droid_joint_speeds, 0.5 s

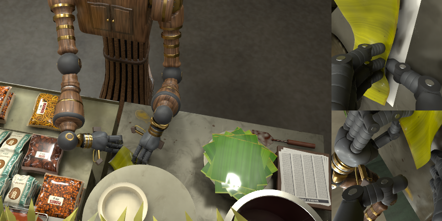R joints 56 -17 36 59 -97 97, 626 157 1028, -33 87 -36, 1 -38 -92, 36, tips 0 17 124, 23 68 149, 0 71 148, -23 74 147. L joints 23 10 100 25 -83 -17, 683 232 969, 62 -26 -74, -69 29 -67, 0, tips 0 8 143, 23 -11 147, 0 -9 146, -23 -11 147. Torso joints 783. Camera 1224 320 2410, -49 -1 -87, -15 99 7

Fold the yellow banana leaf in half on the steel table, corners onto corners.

[-0.07, 0.01, 0.29, -0.01, -0.15, 0.17, 0.69, 0.000, 0.000, 0.000, 0.000, 0.000, 0.000, 0.000, 0.000, 0.000, 0.000, 0.000, 0.000, 0.01, 0.00, -0.02, 0.00, -0.01, 0.00, 1.00, 0.000, -0.003, -0.002, 0.000, 0.000, 0.000, 0.000, 0.000, 0.000, 0.000, 0.000, 0.000, 0.000]
